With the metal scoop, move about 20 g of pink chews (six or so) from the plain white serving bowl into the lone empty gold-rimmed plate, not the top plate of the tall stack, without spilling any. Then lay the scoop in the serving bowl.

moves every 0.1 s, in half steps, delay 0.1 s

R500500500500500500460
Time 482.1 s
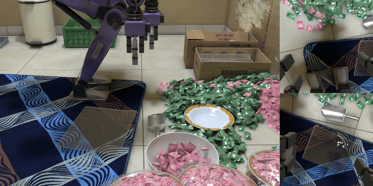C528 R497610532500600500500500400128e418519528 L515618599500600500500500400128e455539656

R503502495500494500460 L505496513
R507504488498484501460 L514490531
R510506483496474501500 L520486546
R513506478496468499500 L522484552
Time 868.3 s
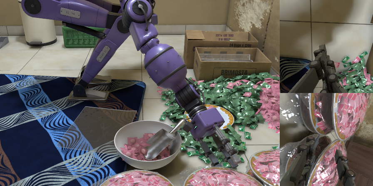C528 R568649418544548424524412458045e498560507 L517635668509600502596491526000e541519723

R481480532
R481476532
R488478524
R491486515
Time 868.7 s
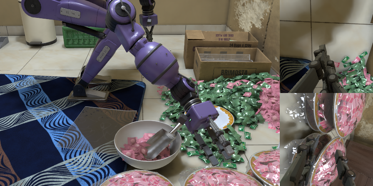C528 R565646425543548424524412458045e483560503 L517635668509600502596491526000e541519723

R498492507
hold
hold
R500500500
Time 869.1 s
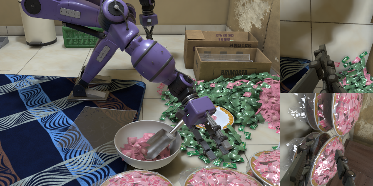C528 R564644427543548424524412458045e479559502 L517635668509600502596491526000e541519723

hold
hold
hold
hold
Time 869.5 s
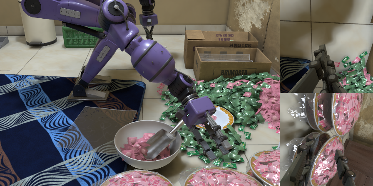C528 R564644427544548424524412458045e479559502 L517635668509600502596491526000e541519723

hold
hold
hold
hold
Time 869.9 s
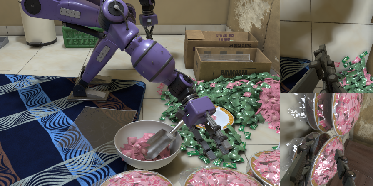C528 R564644427544548424524412458045e479559502 L517635668509600502596491526000e541519723

hold
hold
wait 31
R495498505503508497487
R489494515508516492500
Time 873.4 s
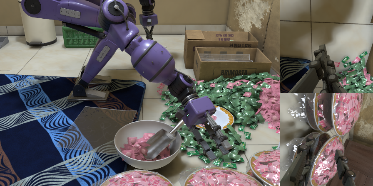C528 R564644427544548424524412458045e479559502 L517635668509600502596491526000e541519723

R482488525511528487500
R475486531514540484500
R470484537520552480500e488514518
R463484541523560477500
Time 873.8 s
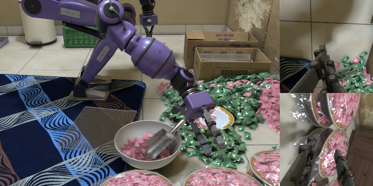C528 R560641432532551420507415448036e475561504 L517635668509600502596491526000e541519723

R457484540526568473500
R453488541527574470500
R454494539529578470500
R454498537531582467500
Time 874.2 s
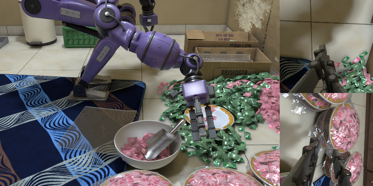C528 R551638441504564423462430440032e473566510 L517635668509600502596491526000e541519723

R455504532531582467500
R460510527531582469500
R464518520533582469500
R469522516533582467500
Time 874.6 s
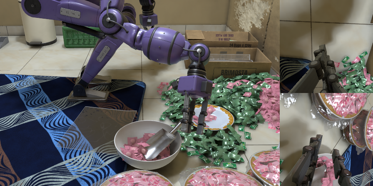C528 R541639448481582446418457463032e479571518 L517635668509600502596491526000e541519723

R474528513531580469500
R483532506528576472500
R490534503526570473500
R496534499524562475500
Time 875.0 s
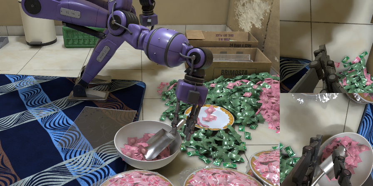C528 R536645450480596480402482512032e487571520 L517635668509600502596491526000e541519723

R499530496520550480500
R501524498513538486500
R501516498508524490500
R502510499505512495500
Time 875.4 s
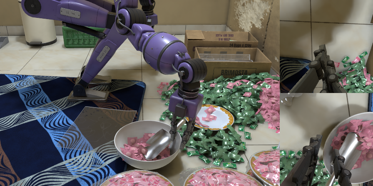C528 R535651450492600501412492548032e494568516 L517635668509600502596491526000e541519723

R499504498501504498500
R499500498
hold
hold
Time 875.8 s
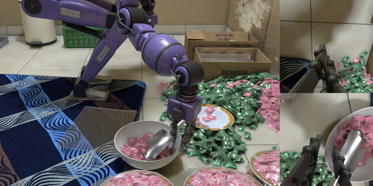C528 R535652450495600504415493552032e494568515 L517635668509600502596491526000e541519723

hold
hold
hold
hold
hold
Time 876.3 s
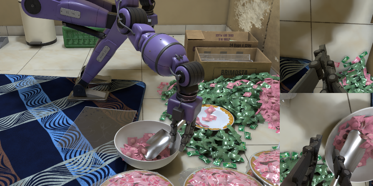C528 R535652450495600504415493552032e494568515 L517635668509600502596491526000e541519723

R497512495500508500500
R494526491500512500500
R494536493500508500500
R496542499
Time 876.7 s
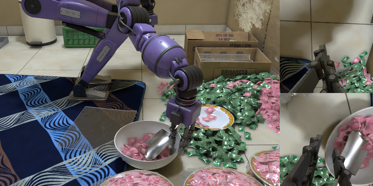C528 R534656449495600504418493557032e496566514 L517635668509600502596491526000e541519723

R499540502
R499534502
R500524500
R500516500500500500475
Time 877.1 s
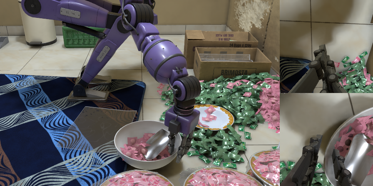C528 R534665449495600504418493557032e500563511 L517635668509600502596491526000e541519723

R500510500
hold
R500500500
hold
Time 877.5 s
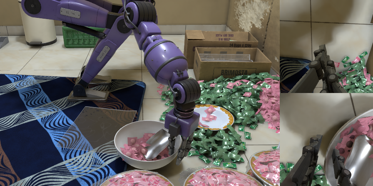C528 R534666449495600504418493557032e502561509 L517635668509600502596491526000e541519723

hold
hold
hold
hold
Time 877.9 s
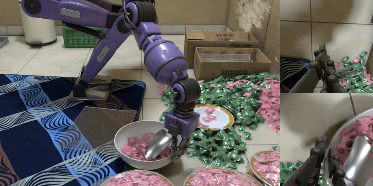C528 R533666449494600504418493557006e502561509 L517635668509600502596491526000e541519723

hold
hold
R507500504500496500497
R513500509500488500500
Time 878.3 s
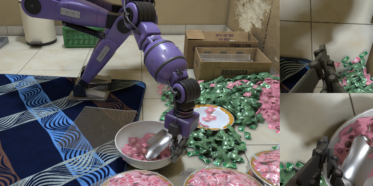C528 R533666449494600504418493556005e501561509 L517635668509600502596491526000e541519723

R517500518501476502500
R521500525503466503500
R523498533502454506500
R525498541502446508500
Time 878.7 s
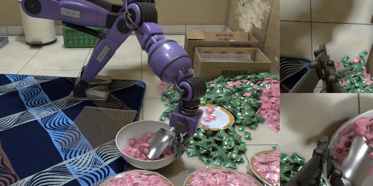C528 R537666454489599505409488539004e503563512 L517635668509600502596491526000e541519723

R523500548502438508500
R520500553500432508500
R511500559498430509500
R507498558498432509500
